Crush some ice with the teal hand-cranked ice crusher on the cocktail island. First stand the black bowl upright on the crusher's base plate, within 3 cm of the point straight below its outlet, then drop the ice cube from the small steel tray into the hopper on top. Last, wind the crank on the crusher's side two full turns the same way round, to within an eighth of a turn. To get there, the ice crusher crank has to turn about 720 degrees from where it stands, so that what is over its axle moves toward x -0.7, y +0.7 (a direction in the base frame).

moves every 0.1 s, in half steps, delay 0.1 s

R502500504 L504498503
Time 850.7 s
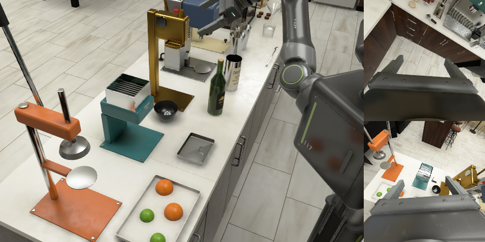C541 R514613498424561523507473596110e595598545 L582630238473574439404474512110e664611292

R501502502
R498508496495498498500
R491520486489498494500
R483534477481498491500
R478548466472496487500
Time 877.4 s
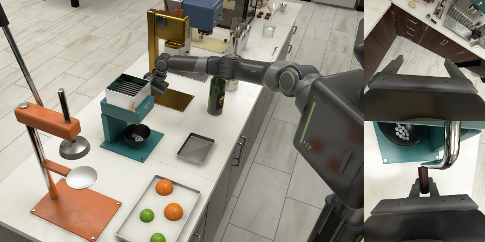C541 R465745564465593492413471539021e552682545 L581629239473574439404475512110e664611292

R486492507503500507500
R461486516507500514500
R436472528508500518500
R421452535509500520500
R426432530508500518500
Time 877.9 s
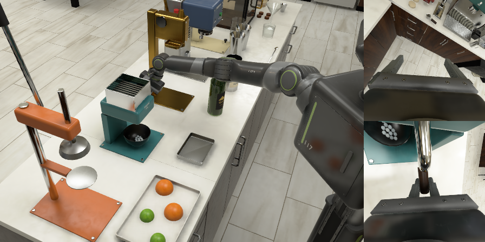C541 R456742568455589496416460538021e547683541 L582629239473574439404474512110e664611292

R441418525506500513500
R461406516
R482398508
R505392497497500495500
R524394489497500488500
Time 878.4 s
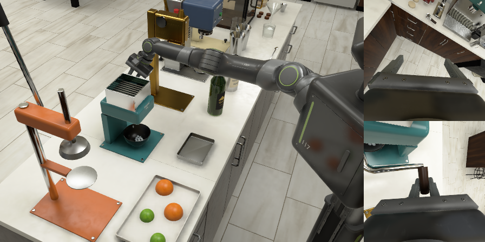C541 R443722574449586499420453537022e534671535 L581629239473574439404475512110e664611292

R544406480493500479500
R560418472488500475500
R576432464486500469500
R586454462485498467500
R595476458483498464500
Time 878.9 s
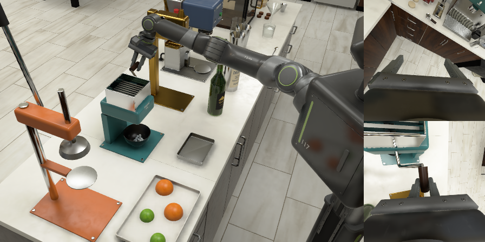C541 R454701569467594491412473540022e538662541 L581629239473574439404475512110e664611292

R595498458482500462500
R595520458483500459500
R594538461484500461500
R586556462485500467500
R578570468487500473500
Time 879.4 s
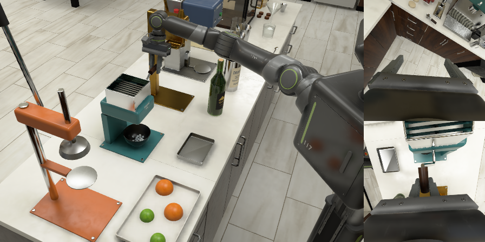C541 R477702559495598479409504541022e547660548 L582629239473574439404474512110e664611292

R559582475492500484500
R544590482
R523598492501500502500
R501602502505500511500
R477600513509500520500
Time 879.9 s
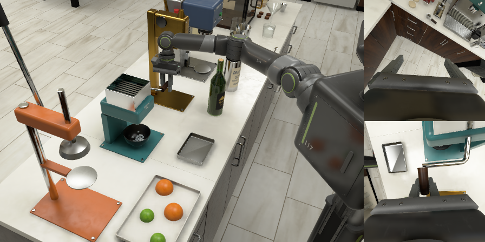C541 R487722554500597476409510541022e558665553 L583630238473574439404474512110e664610292

R453592522511500528500
R433576531513500532500
R418558538513500532500
R401534544514500535500
R394508547516500534500
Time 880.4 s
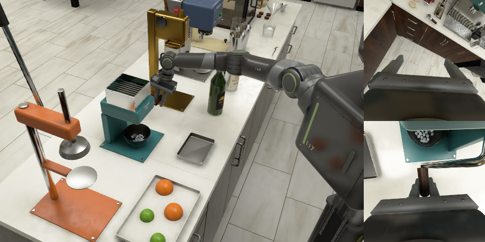C541 R475744559476596487410483541022e559680549 L583630238473574439404474512110e664610292

R398480546514500531500
R409458540514500529500
R423438534511500524500
R435424530508500518500
R448410522506500513500
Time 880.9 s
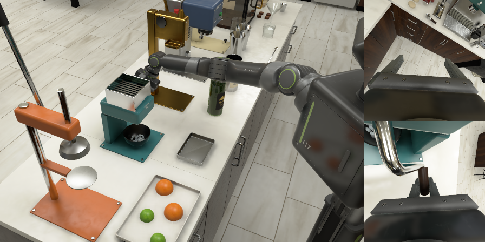C541 R450740570453588497418457537021e543681538 L581629239473574439404475512110e664611292

R466402516503500507500
R487396506500500500500
R507394497497500495500
R530400488494500487500
R546406481493500479500
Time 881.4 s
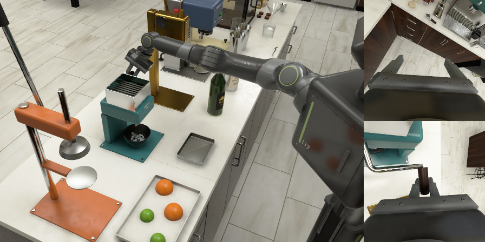C541 R444716573451587498418456537021e534668536 L581629239473574439404475512110e664611292

R564420472489500472500
R577434466486500469500
R586454462484500466500
R591476462483500464500
R594496461483498464500
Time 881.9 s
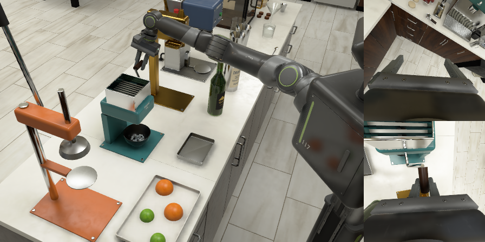C541 R459699566473596488411480541022e540661543 L581629239473574439404475512110e664611292

R592516461483500464500
R592538461485500463500
R585552465487500467500
R572568471488500475500
R558582477492500484500
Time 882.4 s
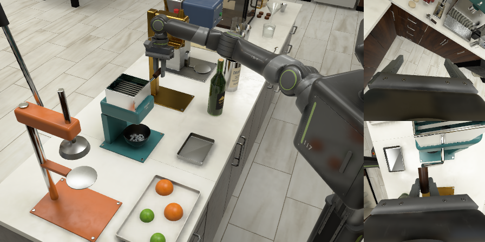C541 R481705556501597476410511541021e550661549 L582629239473574439404474512110e664611292

R539592484498500496500
R520596495502500504500
R495598504504500514500
R475596514507500521500
R452584525511500528500
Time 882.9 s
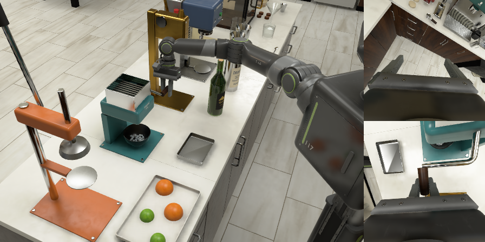C541 R487729554497597478409506541021e559668553 L583630238473574439404474512110e664610292

R435570530513500532500
R418550538513500533500
R413530541514500531500
R422508536512500525500
R442494527509500520500
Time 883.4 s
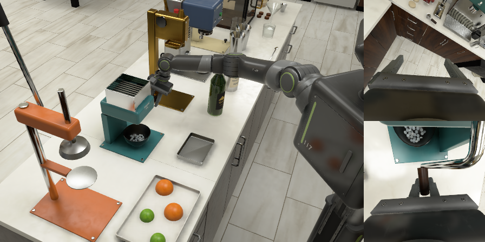C541 R469745562469595490412476540022e557681547 L582629239473574439404475512110e664610292

R471488514
hold
R503488501
hold
hold
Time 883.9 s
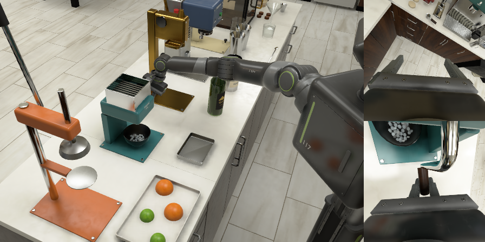C541 R463745565463593493414469539021e552683544 L581629239473574439404475512110e664611292

R504496498
hold
hold
hold
hold
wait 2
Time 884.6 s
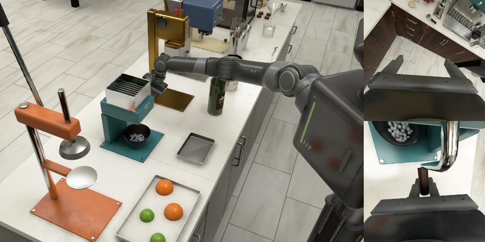C541 R463745565463593493414469539021e551683544 L581629239473574439404475512110e664611292

hold
hold
hold
hold
hold
hold
R504496498500500500535
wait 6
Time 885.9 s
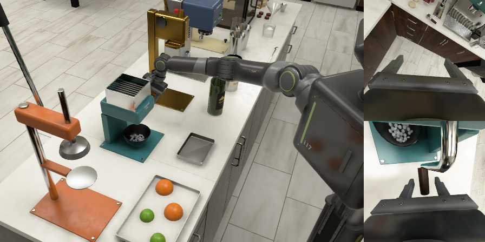C541 R463745564463593493413469539056e551683544 L582629239473574439404474512110e664611292

hold
R504490500
R510474502501500502500
R518458505
R526448503
R540450497
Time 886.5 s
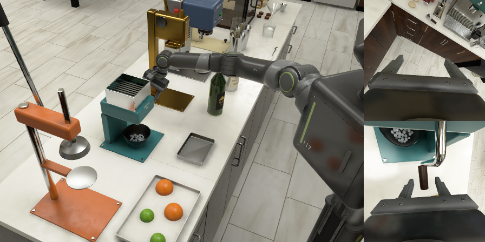C541 R465739565463593493414468539056e555680547 L581629239473574439404475512110e664611292

R561462485
R572478475
R567490473
R553496477
R538498482
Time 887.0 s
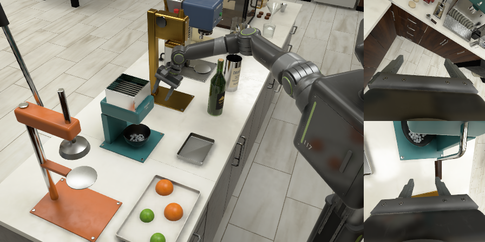C541 R481732560463593493414468539056e570661558 L582629239473574439404474512110e664611292

R525500488
hold
hold
hold
hold
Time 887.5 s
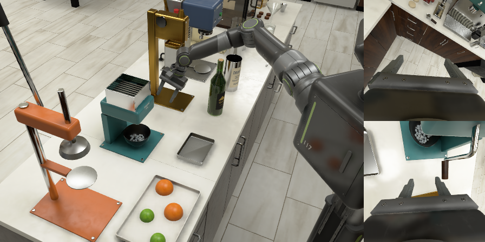C541 R485733558463593493414468539056e572652560 L582629239473574439404475512110e664610292

R504496498
hold
hold
R503498501
hold
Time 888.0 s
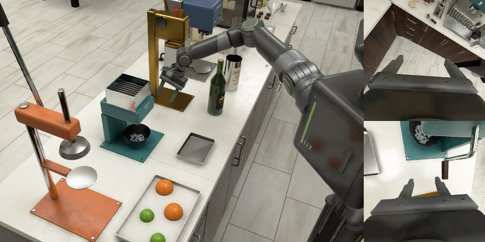C541 R485732558463593493414468539056e572652560 L582629239473574439404474512110e664610292

hold
hold
hold
hold
hold
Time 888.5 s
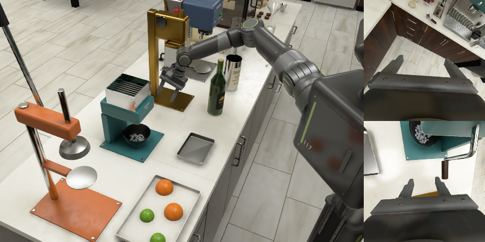C541 R485733558463593493414468539056e572652560 L582629239473574439404474512110e664610292

hold
hold
hold
hold
hold
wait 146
done
